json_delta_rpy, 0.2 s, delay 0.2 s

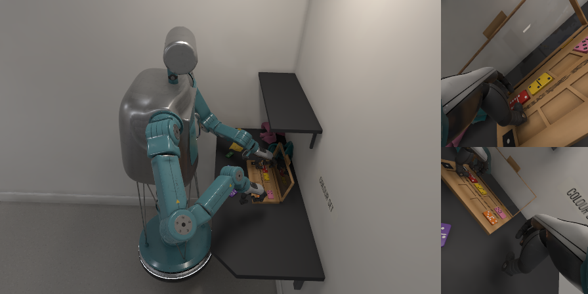R 402 -216 73, 0 0 -100, 97 25 0, 23, tips 16 21 106, 16 73 108, 6 44 74. L 497 64 17, 14 1 -99, -99 -5 -14, 17, tips 17 -24 107, 17 -69 108, 6 -43 74. Base. Camera 262 -981 961, 0 79 -61, 100 2 3

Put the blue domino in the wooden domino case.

{"left": {"position": {"x": -5.3, "y": 4.6, "z": 10.3}, "rotation": {"roll": 0.1, "pitch": 1.2, "yaw": -2.1}, "grip": 0.23}}
